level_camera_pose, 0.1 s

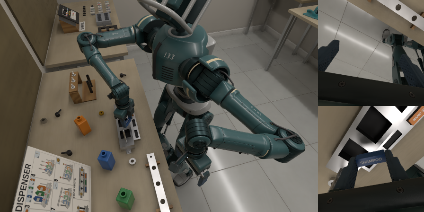R -177 772 591, 0 100 0, 40 0 92, 49. L 93 624 277, 0 100 0, -51 0 86, 110. Base. Camera 1687, -1 74 67, 100 2 0
R456693398500600500540500592049 L523656319500600500449500586110 B500500500

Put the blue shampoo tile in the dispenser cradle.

R462696394500600500503500600047
